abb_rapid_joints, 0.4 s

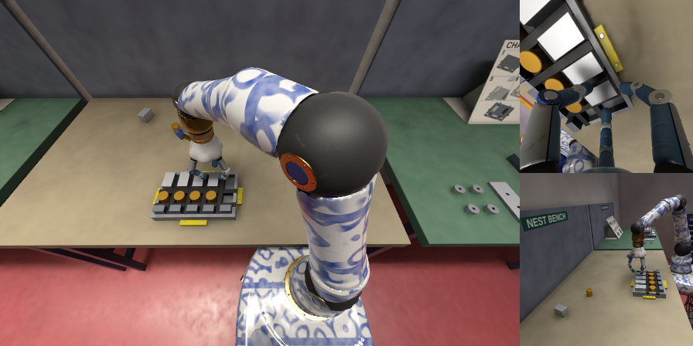R joints -50 14 -7 101 4 66 101, 359 298 926, -3 2 -100, 51 -86 -3, 46, tips 0 -31 147, 27 15 146, -27 15 147. Torso joints 403. Base. Head 0 55. Camera 12 151 1416, 57 0 -82, 0 -100 0
MoveAbsJ [-50.0,13.9,-7.2,101.2,3.8,65.6,100.9], vmax, fine, tool0;
g_MoveTo 45.8;
Set_thumb [0.0,-31.0,146.6];
Set_index [26.7,14.9,146.2];
Set_middle [-27.0,15.4,146.8];
Set_torso [403.0];
Set_base [0.0,0.0,0.0];
Set_head [0.0,55.1];

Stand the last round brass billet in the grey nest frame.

MoveAbsJ [-50.0,13.6,-7.2,100.4,3.7,66.7,101.0], vmax, fine, tool0;
g_MoveTo 45.7;
Set_thumb [0.0,-31.0,146.7];
Set_index [26.8,14.8,146.1];
Set_middle [-26.8,15.4,147.0];
Set_base [0.0,-0.2,0.0];
Set_head [-0.1,55.0];
